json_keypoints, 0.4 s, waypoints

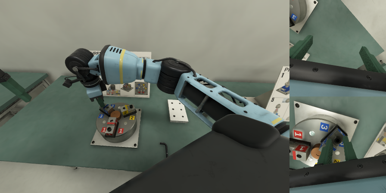R 558 20 146, 1 0 -100, 100 -2 1, 25. L 514 252 303, -1 0 -100, 0 100 0, 110. Base. Head -26 46. Camera 188 -35 506, 63 -30 -72, -44 -90 0
{"right": {"points": [557.2, 19.8, 266.1, 536.2, 20.2, 145.9, 580.7, 19.2, 146.3]}, "left": {"points": [514.7, 252.2, 423.4, 513.8, 317.1, 303.3, 513.9, 187.1, 303.5]}, "base": [0.0, 0.0, 0.000], "head": [-0.452, 0.801]}

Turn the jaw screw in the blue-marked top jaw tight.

{"right": {"points": [557.6, 19.9, 265.5, 545.5, 1.7, 145.4, 571.5, 37.9, 145.6]}, "left": {"points": [514.9, 252.4, 423.3, 514.0, 317.3, 303.2, 514.0, 187.3, 303.4]}, "head": [-0.450, 0.800]}
